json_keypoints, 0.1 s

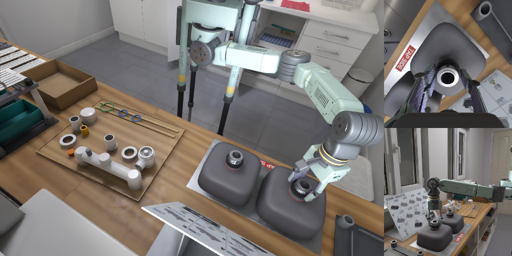R 689 430 124, 0 0 -100, 86 50 0, 53. Base. Camera 1087 167 659, -68 -15 -72, -29 95 7
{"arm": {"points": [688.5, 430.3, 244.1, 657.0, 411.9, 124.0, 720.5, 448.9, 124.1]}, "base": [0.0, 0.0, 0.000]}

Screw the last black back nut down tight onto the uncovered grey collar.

{"arm": {"points": [688.4, 430.5, 244.1, 656.6, 429.0, 124.1, 720.8, 431.9, 124.2]}, "base": [0.0, 0.2, 0.000]}
